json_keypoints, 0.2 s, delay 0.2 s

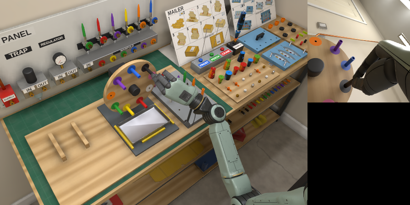R 204 -638 1061, 27 -96 3, 68 21 70, 0, tips 19 47 148, 23 61 150, 8 53 78, -13 50 70. Base. Camera 517 27 1732, -28 -61 -74, -92 39 3
{"arm": {"points": [172.4, -522.8, 1057.9, 197.6, -640.5, 1054.4, 211.2, -636.3, 1068.5], "thumb": [19.2, 47.3, 148.3], "index": [22.8, 60.9, 149.8], "middle": [8.4, 52.6, 78.4], "ring": [-13.3, 49.6, 70.1]}, "base": [0.0, 0.0, 0.000]}

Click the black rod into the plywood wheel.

{"arm": {"points": [164.5, -511.8, 1057.3, 182.3, -631.1, 1044.3, 207.1, -624.7, 1070.3], "thumb": [19.1, 32.0, 148.7], "index": [19.4, 82.4, 150.0], "middle": [7.9, 52.5, 88.6], "ring": [-13.2, 48.6, 79.8]}}
